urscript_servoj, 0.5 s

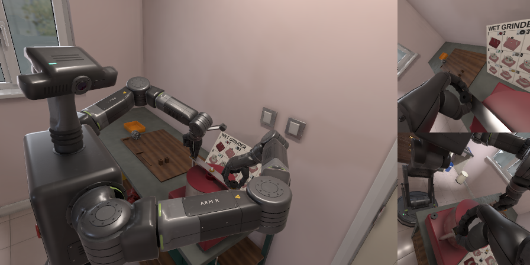R joints 96 28 -93 64 132 -91 -89, 493 -119 287, 0 1 -100, -59 81 1, 23, tips 17 28 124, 24 65 125, 6 67 125, -10 43 56, -22 42 51. L joints 111 19 -111 94 84 -103 136, 491 136 287, 0 0 -100, -38 -92 0, 24, tips 16 -27 124, 24 -66 125, 7 -66 125, -10 -43 56, -22 -42 51. Torso joints 382. Base. Camera -61 -550 812, 58 70 -43, 79 -60 8
servoj([1.6726, 0.4812, -1.6299, 1.1172, 2.3056, -1.5853, -1.5548]) # right
rq_move(194) # right
set_thumb([0.017, 0.028, 0.124]) # right
set_index([0.024, 0.065, 0.125]) # right
set_middle([0.006, 0.067, 0.125]) # right
set_ring([-0.010, 0.043, 0.056]) # right
set_little([-0.022, 0.042, 0.051]) # right
servoj([1.9368, 0.3377, -1.9336, 1.6328, 1.4586, -1.7968, 2.3721]) # left
rq_move(192) # left
set_thumb([0.016, -0.027, 0.124]) # left
set_index([0.024, -0.066, 0.125]) # left
set_middle([0.007, -0.066, 0.125]) # left
set_ring([-0.010, -0.043, 0.056]) # left
set_little([-0.022, -0.042, 0.051]) # left
set_torso([0.382])
set_base([0.000, 0.000, 0.0000])

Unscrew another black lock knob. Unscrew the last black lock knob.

servoj([1.6667, 0.3220, -1.6335, 0.9179, 2.2650, -1.8565, -1.9144]) # right
rq_move(184) # right
set_thumb([0.017, 0.025, 0.124]) # right
set_index([0.023, 0.067, 0.126]) # right
set_middle([0.006, 0.069, 0.125]) # right
set_ring([-0.011, 0.043, 0.056]) # right
set_little([-0.021, 0.041, 0.051]) # right
servoj([1.9656, 0.2253, -2.0303, 1.4289, 1.7066, -1.8528, 2.6271]) # left
rq_move(184) # left
set_thumb([0.015, -0.025, 0.124]) # left
set_index([0.024, -0.067, 0.126]) # left
set_middle([0.006, -0.068, 0.125]) # left
set_ring([-0.010, -0.044, 0.055]) # left
set_base([0.000, 0.000, -0.0001])
